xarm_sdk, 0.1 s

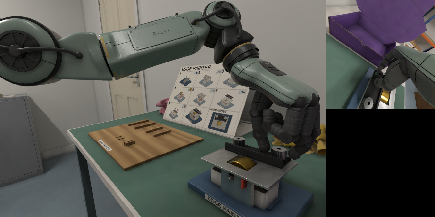R 673 -486 100, 0 2 -100, -15 -99 -2, 14, tips 16 33 148, 25 79 149, 9 53 84, -13 50 75. Camera 310 -566 251, 68 70 -20, 71 -70 -7
arm.set_servo_cartesian([673.1, -486.2, 100.2, -178.7, 0.3, -8.4])
arm.set_gripper_position(101)
arm.move_thumb(16.5, 33.1, 148.2)
arm.move_index(24.7, 78.7, 149.4)
arm.move_middle(8.6, 53.0, 84.4)
arm.move_ring(-13.4, 50.0, 74.5)

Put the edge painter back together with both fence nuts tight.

arm.set_servo_cartesian([672.8, -486.6, 100.0, -178.6, 0.4, -8.4])
arm.set_gripper_position(18)
arm.move_thumb(2.3, 41.8, 148.2)
arm.move_index(38.1, 70.5, 149.4)
arm.move_middle(8.6, 52.9, 83.6)
arm.move_ring(-13.4, 50.0, 74.6)
